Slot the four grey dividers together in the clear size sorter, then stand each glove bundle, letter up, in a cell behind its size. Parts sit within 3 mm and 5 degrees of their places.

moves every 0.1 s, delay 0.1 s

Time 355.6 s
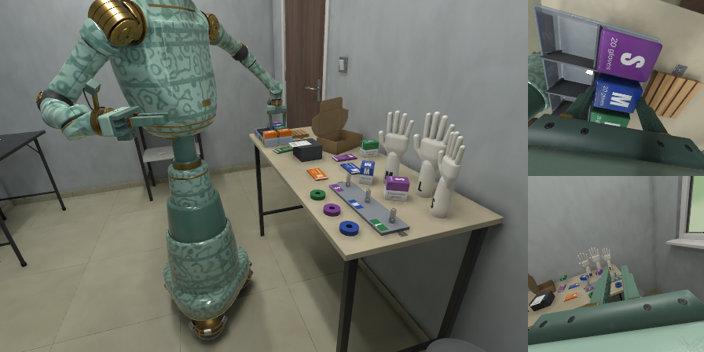C526 R442538414600500498498500400019e338535469 L516617666502600491596500527072e467508658

L500493500
L499480500
L498471494500498500500
L496470482500495500500
L491477468500492500495
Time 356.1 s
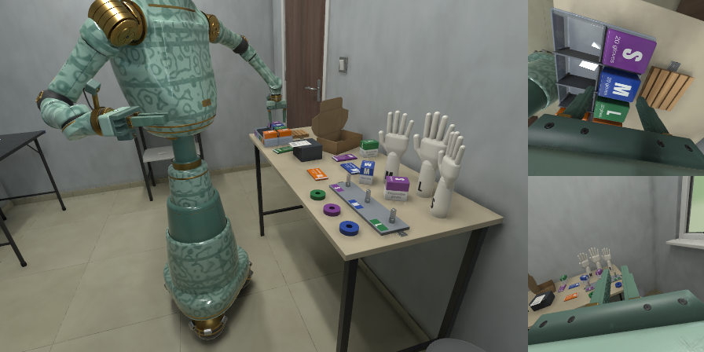C526 R442538414600500498498500400019e338535469 L515608665503600491596500529075e468500660

L487487455500489501500
L486494447500486501493
L486498445501485501500
L486499445501486501500
L487500446500486500500
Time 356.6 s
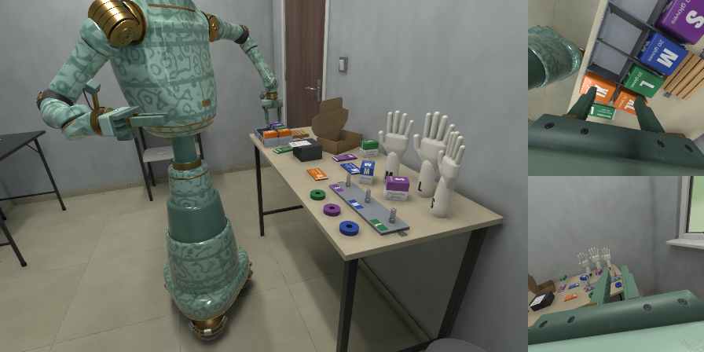C526 R442538414600500498498500400019e338535469 L509603642504600493588500547067e470488661

L489499452500487500496
L491499462500489500500
L495499476500493500500
L497500490
L499500498
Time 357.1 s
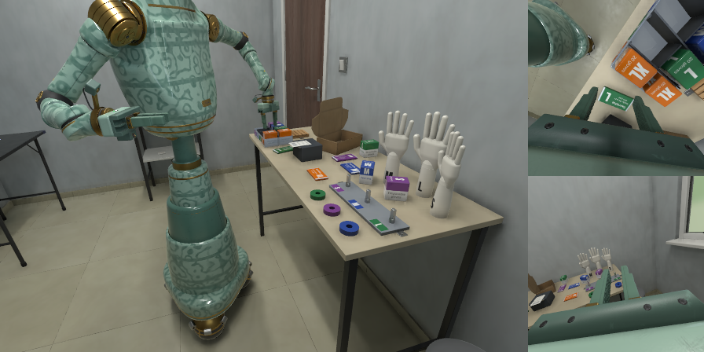C526 R442538414600500498498500400019e338535469 L504603619505600495577499564063e469496661

hold
L500500500
L500500500500499500500 B501500499
B504499498
B509499495
B515499493
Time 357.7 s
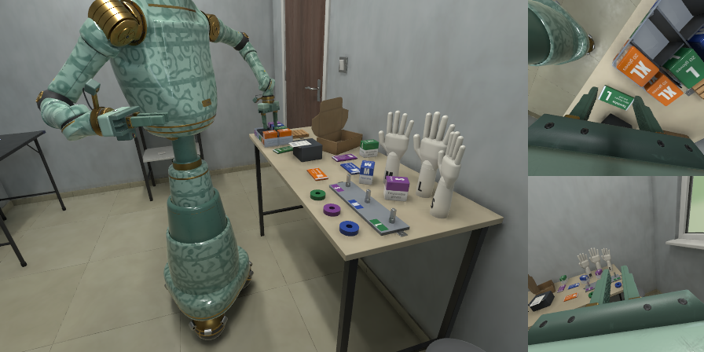C526 R442538414600500497497500400019e338535469 L505603618505600495576500565063e470496660

B519498490
B523497488
B527497485
B531497484
B534496482
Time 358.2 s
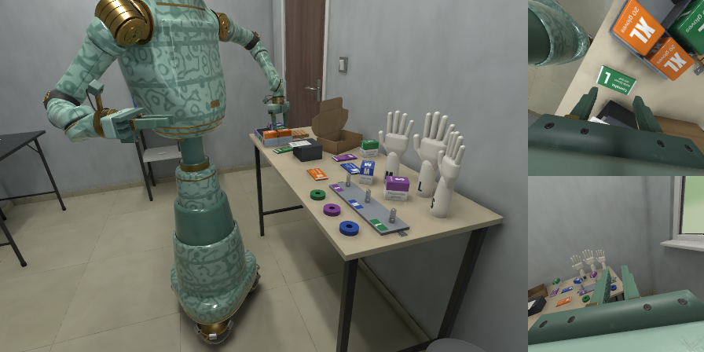C526 R447538407600500493493500400019e345535467 L519603608505600495579500561063e484496653

B536495481
B538495480
B539495479
B540495478
B540496479
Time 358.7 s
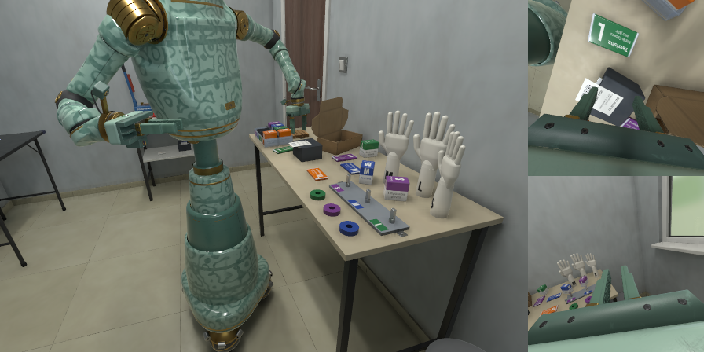C526 R456538394599500485485500401019e358535462 L542603590504600494584500555063e510496637

B540496479
B538495480
B536495480
B534496482
B531497484
